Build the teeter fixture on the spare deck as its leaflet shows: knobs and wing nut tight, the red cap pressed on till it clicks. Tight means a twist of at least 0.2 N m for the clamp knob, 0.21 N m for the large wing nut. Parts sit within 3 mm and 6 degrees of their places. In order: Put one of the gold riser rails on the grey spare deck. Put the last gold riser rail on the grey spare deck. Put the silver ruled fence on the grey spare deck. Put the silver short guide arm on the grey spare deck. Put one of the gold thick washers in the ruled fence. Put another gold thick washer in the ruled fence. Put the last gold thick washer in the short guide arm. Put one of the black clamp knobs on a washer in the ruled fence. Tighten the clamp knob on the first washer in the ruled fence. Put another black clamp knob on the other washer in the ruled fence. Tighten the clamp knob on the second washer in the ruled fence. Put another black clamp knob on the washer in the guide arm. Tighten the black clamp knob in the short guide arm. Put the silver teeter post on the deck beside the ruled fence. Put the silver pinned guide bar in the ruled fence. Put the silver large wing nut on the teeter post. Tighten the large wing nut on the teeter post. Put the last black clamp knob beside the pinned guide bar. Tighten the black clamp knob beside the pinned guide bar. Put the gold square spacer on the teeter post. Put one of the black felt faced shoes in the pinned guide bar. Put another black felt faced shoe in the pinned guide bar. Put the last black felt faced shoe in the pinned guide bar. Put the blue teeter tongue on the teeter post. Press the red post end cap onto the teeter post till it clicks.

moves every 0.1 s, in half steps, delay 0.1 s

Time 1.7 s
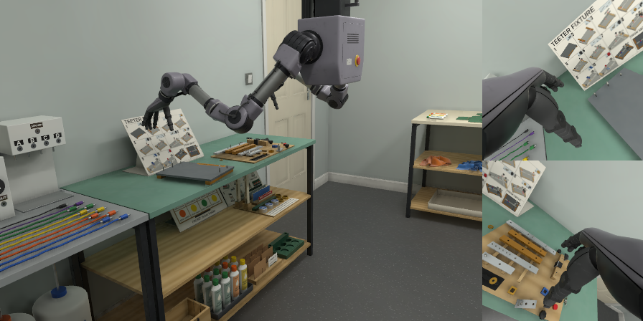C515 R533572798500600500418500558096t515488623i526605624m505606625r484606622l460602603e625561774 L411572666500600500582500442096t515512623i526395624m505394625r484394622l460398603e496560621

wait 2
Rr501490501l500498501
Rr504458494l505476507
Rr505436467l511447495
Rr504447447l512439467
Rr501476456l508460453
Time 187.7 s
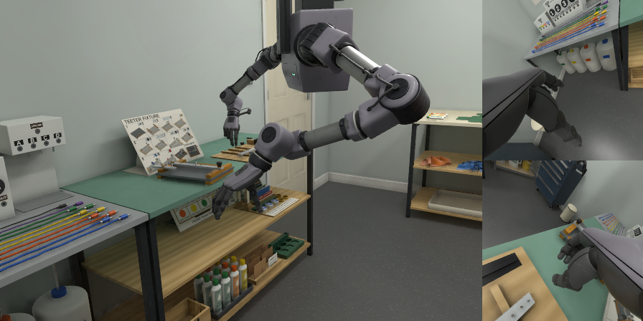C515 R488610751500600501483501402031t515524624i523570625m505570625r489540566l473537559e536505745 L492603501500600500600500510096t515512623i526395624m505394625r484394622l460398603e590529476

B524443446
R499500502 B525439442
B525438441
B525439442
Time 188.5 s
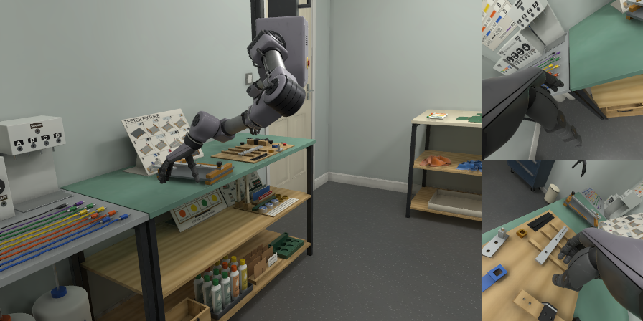C515 R520610818500600500451501413031t515524624i523570625m505570625r489540566l473537559e564506796 L441603580500600500597500476096t515512623i526395624m505394625r484394622l460398603e526529525

B516463464
B512472473
B508482483
B504492492
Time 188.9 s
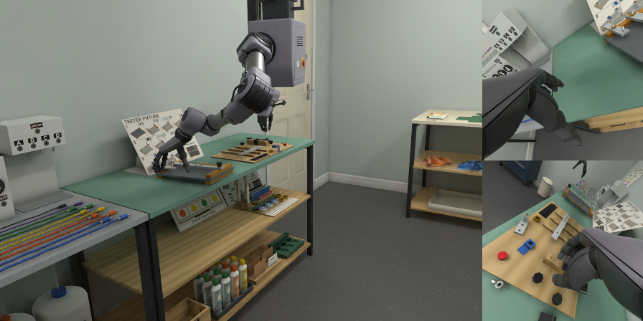C515 R535610838500600500443500418031t515524624i523570625m505570625r489540566l473537559e577506811 L431603610500600500594500466096t515512623i526395624m505394625r484394622l460398603e509529545

hold
hold
hold
hold
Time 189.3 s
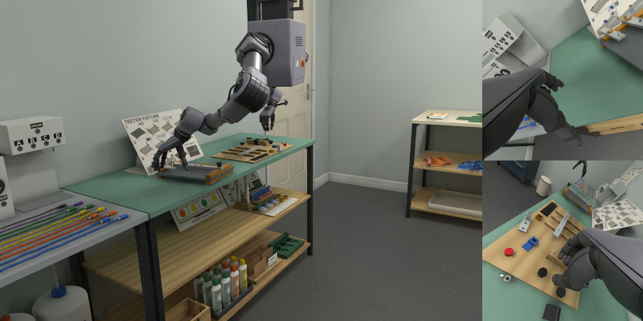C515 R537610839500600500441500419031t515524624i523570625m505570625r489540566l473537559e578506813 L430603613500600500594500465096t515512623i526395624m505394625r484394622l460398603e507529548

hold
hold
R507534494
R513568490
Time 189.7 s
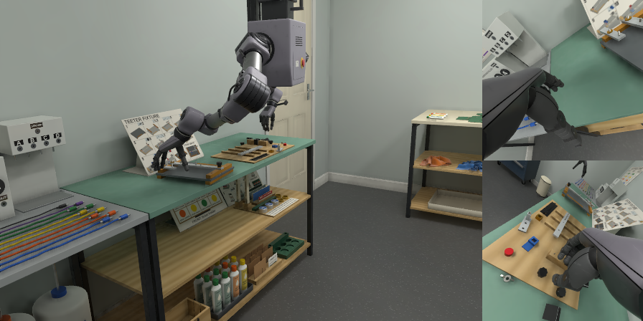C515 R537610840500600501442501419031t515524624i523570625m505570625r489540566l473537559e578506813 L430603613500600500594500465096t515512623i526395624m505394625r484394622l460398603e507529548

R511578485
R506566492
R501550498
R499538497
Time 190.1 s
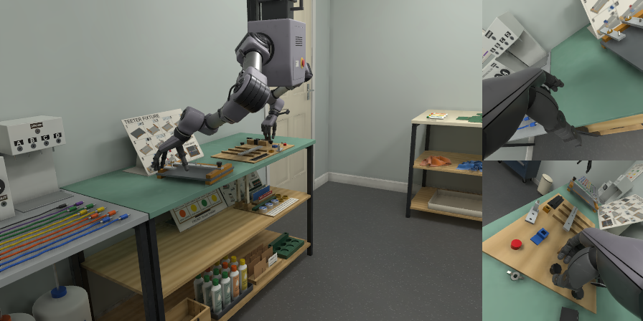C515 R540625837500600500442500419031t515524624i523570625m505570625r489540566l473537559e583527805 L430603613500600500594500465096t515512623i526395624m505394625r484394622l460398603e507529548

R498520499
R500506500500498500500
hold
hold
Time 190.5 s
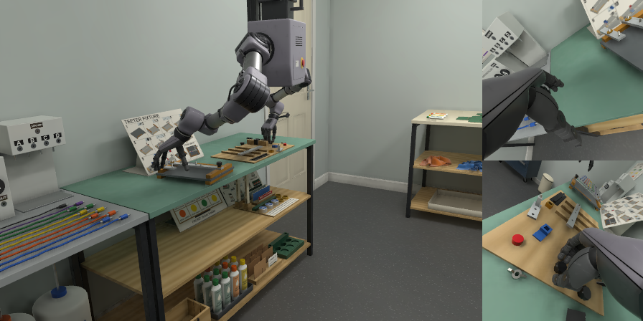C515 R540629837500600500442500418031t515524624i523570625m505570625r489540566l473537559e582534802 L430603613500600500594500465096t515512623i526395624m505394625r484394622l460398603e507529548

Rt500502500i500499500m500499500
R499500502t500506500i500496500m500495500
Rt500509500i499493500m500492500
Rt500505500i499490500
Rt500504500i500496500m500495500
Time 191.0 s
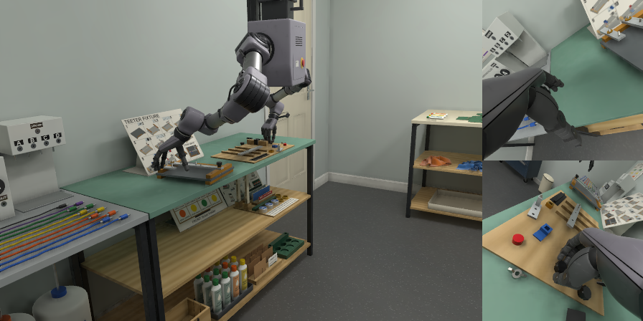C515 R539629837500600500442500418022t515528624i522567625m505566625r489540566l473537559e582534802 L430603613500600500594500465096t515512623i526395624m505394625r484394622l460398603e507529548

Rt501504499i500500499m500498499
Rt502513496i500498499m500496498r500500498l500500498
Rt502520493i500494497m500493496r500500497
R500494500t502520493i499491497m500491496l500500497
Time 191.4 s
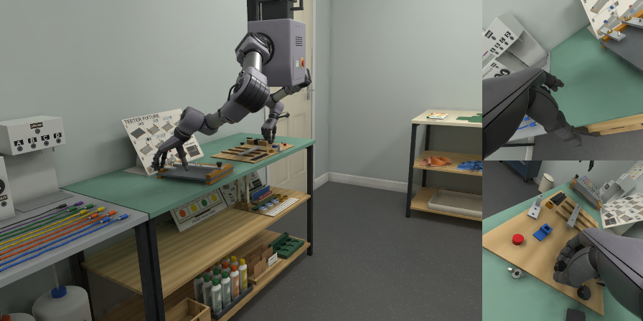C515 R539629837500600500442500418019t515530625i522565625m505564625r489540566l473537559e582534802 L430603613500600500594500465096t515512623i526395624m505394625r484394622l460398603e507529548

R496466498502498501500t501518494i499489497m500489496r500500497
R490436493502496501500r500500497l500500498
R474420484500490500500t501515495i499492498l500500498
R458420471498486499500t502518494i499491497r500500497l500500498
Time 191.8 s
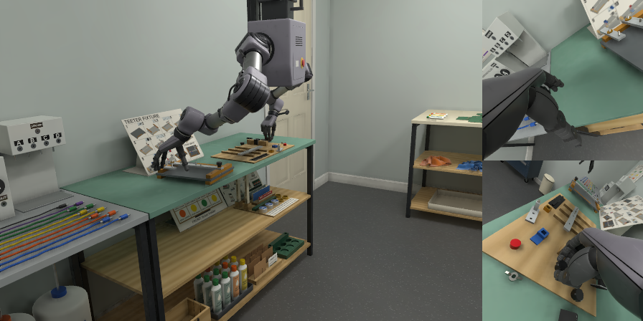C515 R539622837500600501443501418017t515532624i522564625m505564625r489540562l473537556e584524806 L430603613500600500594500465096t515512623i526395624m505394625r484394622l460398603e507529548

R445438456498480499500l500501498
R434454447497476501500r500501497l500501498
R429474443496474500500t501515495i499493498m500491496r500501497l500501498
R425490443497472501500t502517495i499492498m500490496l500501498
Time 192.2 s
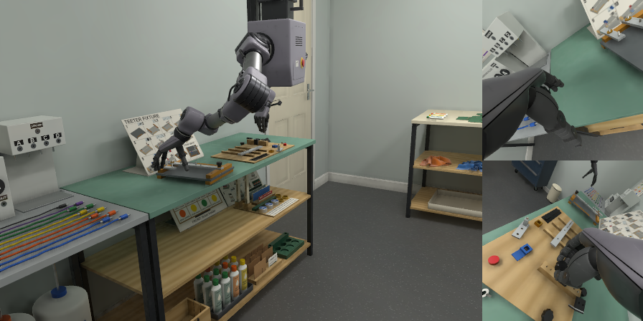C515 R527609829500600501455501410017t515532624i522563625m505564625r489540559l473538553e577504813 L430603614500600500594500465096t515512623i526395624m505394625r484394622l460398603e507529548

R420500443499472502500t502518494m500489495r500501498
R419502445499472502500l500501499
R429502452500474500500r500502499l500501499
R442500457500478500500
